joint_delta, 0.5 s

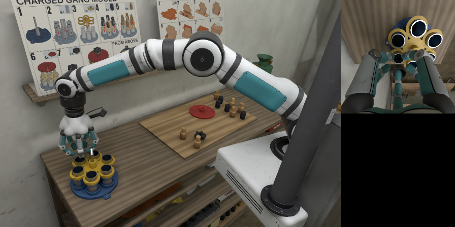R joints -56 56 60 0 64 -84, 449 583 129, 0 0 -100, -77 63 0, 39, tips 0 -27 147, 26 -9 146, 17 23 146, -16 22 146, -27 -9 146. Torso joints 740. Base. Camera -305 629 723, 76 -40 -52, -42 -90 7

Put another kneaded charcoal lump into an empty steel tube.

R577339688502474458503t500499500i502499500m501501500r499501500l499499500 B500500500
